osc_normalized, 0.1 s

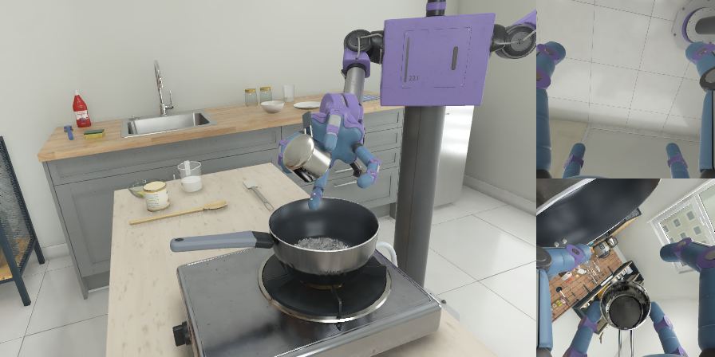R 937 -285 291, 98 -3 -17, 17 21 96, 109, tips 0 -73 179, 73 0 179, 3 56 181, -56 -4 181. L 432 662 481, 0 0 -100, 0 -100 0, 195, tips 0 110 179, 110 0 179, 0 -110 179, -110 0 179. Camera 1552 -206 531, -89 -26 -38, -26 97 -6

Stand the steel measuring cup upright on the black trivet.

[0.000, 0.000, 0.000, 0.218, -0.013, -0.047, 0.03, 0.000, 0.000, 0.000, 0.000, 0.000, 0.000, 0.000, 0.000, 0.000, 0.000, 0.000, 0.000, 0.000, 0.000, 0.000, 0.000, 0.000, 0.000, -1.00, 0.000, 0.000, 0.000, 0.000, 0.000, 0.000, 0.000, 0.000, 0.000, 0.000, 0.000, 0.000]
